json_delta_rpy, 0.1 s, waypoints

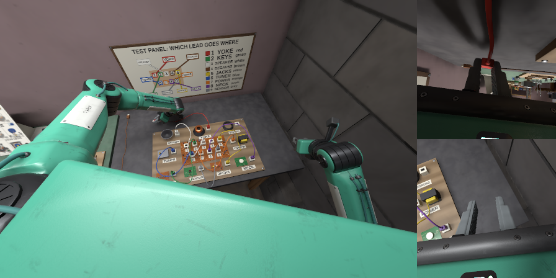R 500 -303 238, 70 0 -71, 10 -99 10, 30. L 626 464 37, -14 76 -63, -99 -16 2, 17. Base. Camera 124 14 736, 52 11 -85, 20 -98 0

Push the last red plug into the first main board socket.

{"right": {"position": {"x": -0.4, "y": 0.0, "z": 0.3}, "rotation": {"roll": 0.1, "pitch": 0.3, "yaw": -0.2}}, "left": {"position": {"x": -6.6, "y": -8.3, "z": 19.8}, "rotation": {"roll": -2.8, "pitch": 1.7, "yaw": -1.6}, "grip": 0.00}, "base": {"forward": -0.3, "left": -0.8, "turn_left": 0.0}}
